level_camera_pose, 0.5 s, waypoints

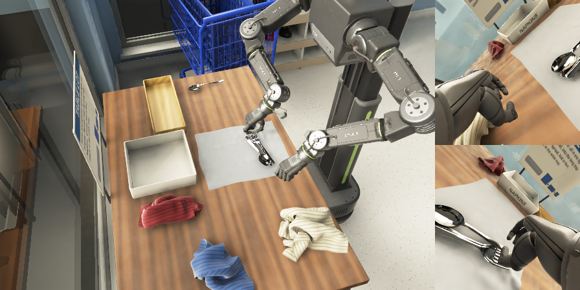R 114 1054 1027, 0 100 -1, -97 -1 -26, 7, tips 14 25 91, 14 54 92, 5 37 62, -8 34 56, -18 33 50. L 214 1029 781, 0 100 0, 97 0 25, 8, tips 15 -25 90, 15 -54 92, 6 -37 62, -8 -34 55, -18 -32 50. Base. Camera 1906, -2 74 68, 100 3 0
R529764507500600499403499474007t500500500i500500500m500500500r500500500l500500500 L554757445500600500597500525008t500500500i500500500m500500500r500500500l500500500 B500500500

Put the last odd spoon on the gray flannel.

R496762548500600500407499537008r500500499 Lr500500499l500500499
